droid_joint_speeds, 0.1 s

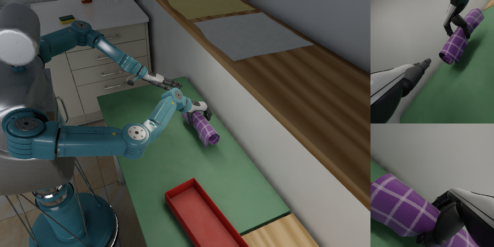R joints 81 12 -79 63 30 -60 62, 708 -75 96, 18 -1 -98, 98 -2 18, 47, tips 14 4 124, 22 66 126, 4 67 126. L joints 95 46 -105 103 37 -43 67, 602 173 102, 19 -6 -98, -94 29 -20, 30, tips 56 -104 74, 27 -144 97, 4 -154 102. Torso joints 262. Base. Camera 274 -910 938, 29 68 -68, 92 -38 1

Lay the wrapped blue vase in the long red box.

[0.14, 0.75, -0.08, 0.78, 0.44, -0.14, -0.15, 0.66, 0.000, 0.000, 0.000, 0.000, 0.000, 0.000, 0.000, 0.000, 0.000, 0.01, 0.00, 0.00, 0.01, 0.01, -0.02, 0.00, 0.69, 0.000, 0.000, 0.000, 0.000, 0.000, 0.000, 0.000, 0.000, 0.000, -0.004, 0.000, 0.000, 0.00]
